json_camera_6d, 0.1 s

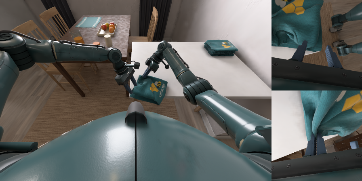R 61 -104 648, -48 65 59, 0 68 -74, 4. L -17 -16 547, 40 67 62, -42 74 -53, 51. Base. Head 0 54. Camera 1284, 0 -58 -81
{"right": {"position": [0.061, -0.104, 0.648], "rotation": [0.877, 0.352, 0.326, 0.002, 0.676, -0.737], "gripper": 0.004}, "left": {"position": [-0.017, -0.016, 0.547], "rotation": [0.815, 0.054, -0.577, -0.423, 0.736, -0.528], "gripper": 0.051}, "base": [0.000, 0.000, 0.000], "head": [0.001, 0.948]}

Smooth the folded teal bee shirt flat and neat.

{"right": {"position": [0.061, -0.104, 0.649], "rotation": [0.877, 0.352, 0.326, 0.002, 0.676, -0.737], "gripper": 0.004}, "left": {"position": [-0.016, -0.015, 0.547], "rotation": [0.815, 0.053, -0.576, -0.422, 0.736, -0.529], "gripper": 0.051}, "base": [0.000, 0.000, 0.000], "head": [0.001, 0.948]}
